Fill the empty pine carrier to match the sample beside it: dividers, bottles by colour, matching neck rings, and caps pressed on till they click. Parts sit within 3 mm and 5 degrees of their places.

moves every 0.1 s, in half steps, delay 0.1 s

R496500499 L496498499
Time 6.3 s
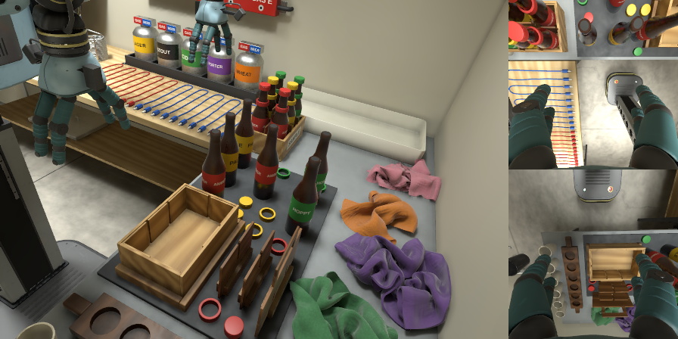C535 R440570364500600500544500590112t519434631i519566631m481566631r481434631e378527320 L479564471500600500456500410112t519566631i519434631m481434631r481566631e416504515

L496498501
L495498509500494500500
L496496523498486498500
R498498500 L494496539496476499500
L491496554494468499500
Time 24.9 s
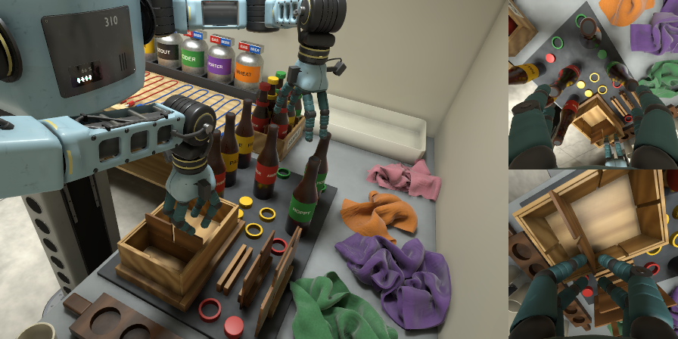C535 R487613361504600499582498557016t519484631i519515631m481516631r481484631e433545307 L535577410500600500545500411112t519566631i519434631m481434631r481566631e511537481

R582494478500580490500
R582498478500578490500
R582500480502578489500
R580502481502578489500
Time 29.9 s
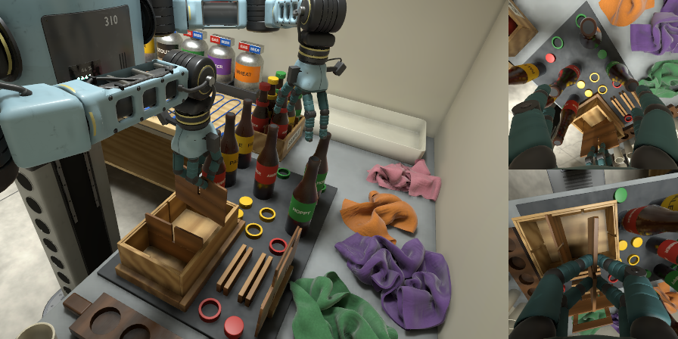C535 R482600380506599510550489586000t519494630i519509631m481508631r481494630e437542310 L535577411500600500545500411112t519566631i519434631m481434631r481566631e511537482

hold
hold
R494502501
hold
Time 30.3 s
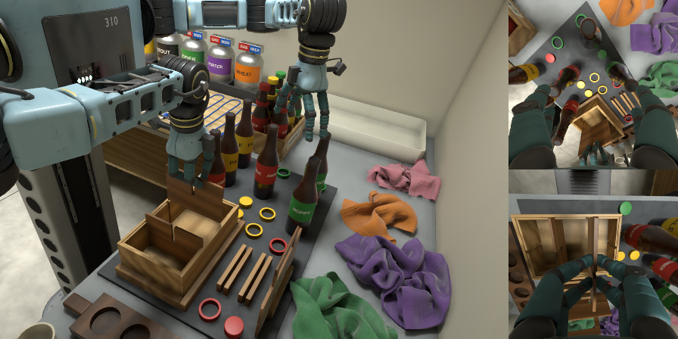C535 R480602381505599511543488590000t519494630i519509631m481508631r481494630e437542310 L535577411500600500545500411112t519566631i519434631m481434631r481566631e511537481

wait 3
R498502500500498500500
R498504498500496500500t500524485i500462470
R498506498
R498506498
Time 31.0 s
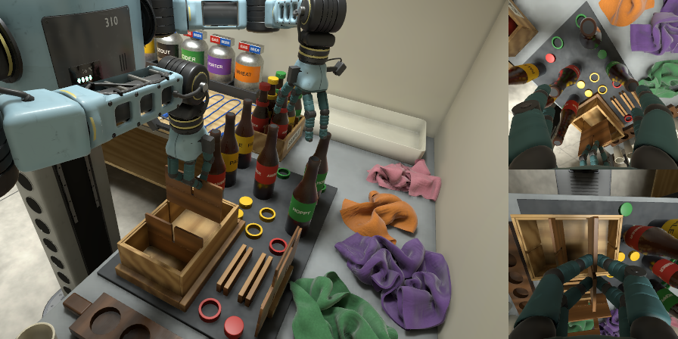C535 R480602381505599511541488590000t519494630i519509631m481508631r481494630e437543310 L535577411500600500545500411112t519566631i519434631m481434631r481566631e511537481

hold
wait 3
R496500501
R496502501
R496506501
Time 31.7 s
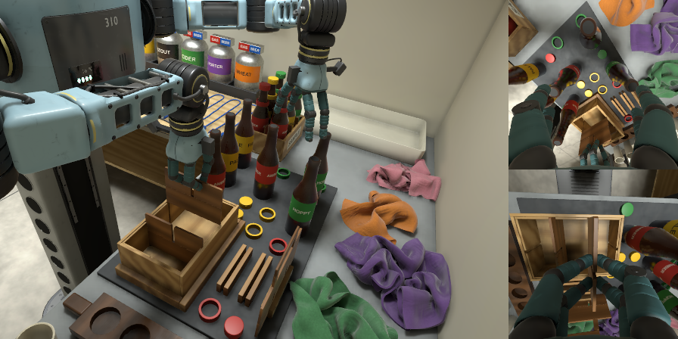C535 R480603381505599511541488590000t519494630i519509631m481508631r481494630e437543310 L535577411500600500545500411112t519566631i519434631m481434631r481566631e511537481

R498508500
R498510500
R498512500
hold
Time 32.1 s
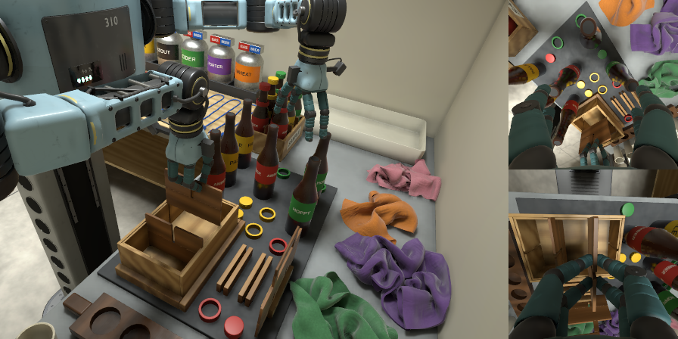C535 R480604381505599511541488590000t519494630i519509631m481508631r481494630e437544310 L535577411500600500545500411112t519566631i519434631m481434631r481566631e511537481

R498506500
hold
hold
hold
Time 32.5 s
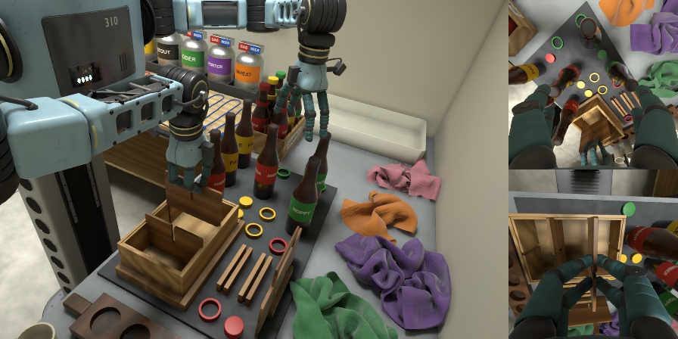C535 R480606381505599511541488590000t519494630i519509631m481508631r481494630e437544310 L535577411500600500545500411112t519566631i519434631m481434631r481566631e511537481

R498508500
R496520501
R496538501
R496550501
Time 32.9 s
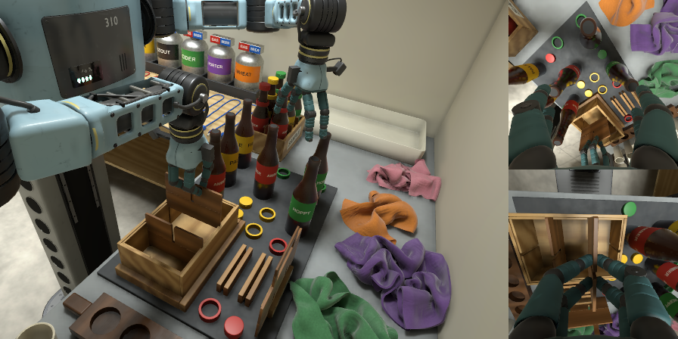C535 R480608381505599511541488590000t519494630i519509631m481508631r481494630e437546310 L535577411500600500545500411112t519566631i519434631m481434631r481566631e511537481

R498558500
R498560500
R498558500
R498550500
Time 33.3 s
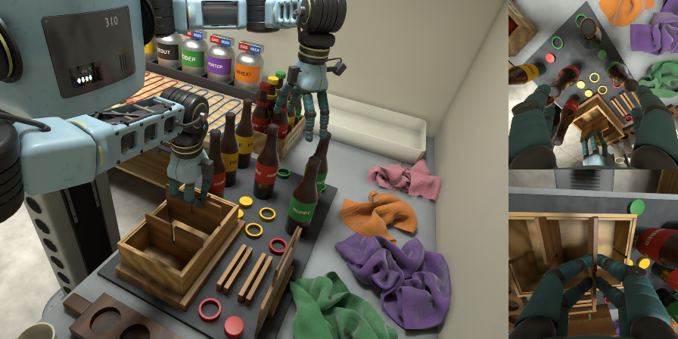C535 R480617381505599511541488590000t519494631i519508631m481508631r481494630e437550311 L535577411500600500545500411112t519566631i519434631m481434631r481566631e511537481

R496538501
R496526501t500518490i500469479m500469480r500528481
Rt500506497i500488495m500489495r500510495
Rt500499500i500501500m500501500r500499500
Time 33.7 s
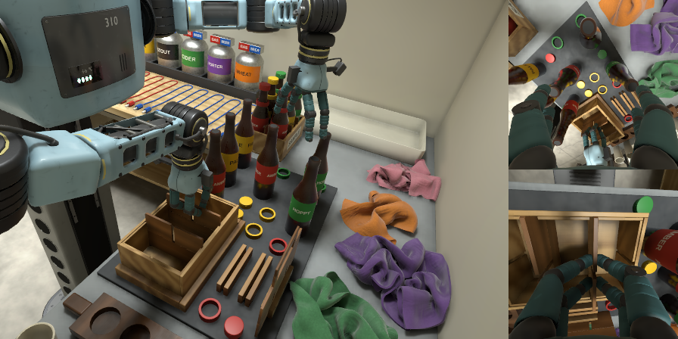C535 R480623381505599511541488590000t519494631i519509631m481508631r481493630e437553312 L535577411500600500545500411112t519566631i519434631m481434631r481566631e511537481

Rt500497500i500503500m500503500r500497500
Rt500496500i500505500m500505500r500496500
Rt500489500i500510499m500509499r500490500
hold
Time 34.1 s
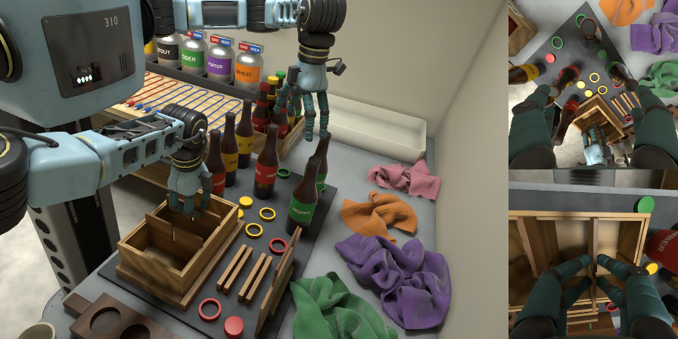C535 R480623381505599511541488590010t519488631i519514631m481513631r481488631e437553312 L535577411500600500545500411112t519566631i519434631m481434631r481566631e511537481

Rt500494500i500504500m500505500r500494500
hold
hold
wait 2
R500482500
